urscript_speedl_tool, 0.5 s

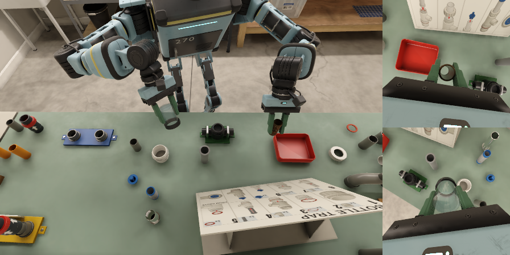R -105 550 395, 25 88 -41, -76 -8 -64, 48. L 263 614 365, -3 85 -53, -100 0 5, 29. Base. Camera 738, -5 85 53, 100 5 0

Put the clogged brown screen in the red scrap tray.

speedl(in_tool([0.000, 0.000, 0.000, 0.00, 0.00, 0.00]), a=5) # right
rq_move(169) # right
speedl(in_tool([-0.005, -0.163, 0.061, 0.17, -0.01, -0.28]), a=5) # left
rq_move(202) # left
set_base([0.000, 0.000, 0.000])
